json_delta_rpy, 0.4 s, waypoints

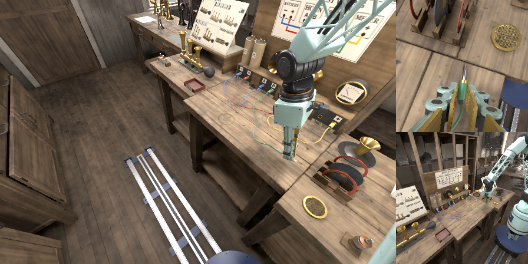R 512 41 83, -12 -31 -94, -94 34 0, 15. Camera 52 239 603, 61 25 -75, 37 -93 0

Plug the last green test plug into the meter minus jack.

{"arm": {"position": {"x": 78.0, "y": -33.4, "z": 23.3}, "rotation": {"roll": -0.6, "pitch": 0.3, "yaw": 25.2}, "grip": 0.00}}
